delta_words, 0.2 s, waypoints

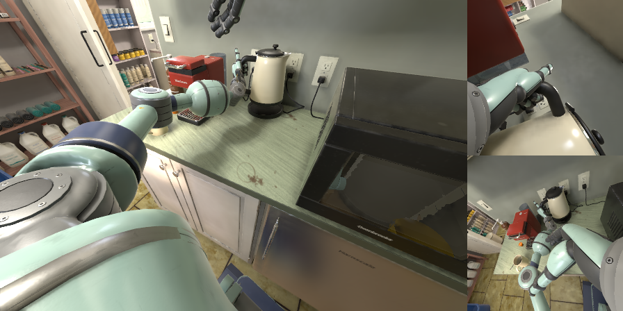R -70 -2 363, -76 59 26, 55 38 74, 96, tips 15 -12 123, 21 106 124, 4 106 125, -13 107 122. L 79 187 816, 75 -29 60, 64 8 -76, 0, tips 66 -95 80, 22 -36 64, 5 -35 59, -12 -34 50. Camera 417, -1 68 73, 100 1 0

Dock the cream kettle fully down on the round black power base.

R up 1 near 2 tipaway 0 L up 3 near 1 tipright 1t498499500i500496496m500495496r500496498
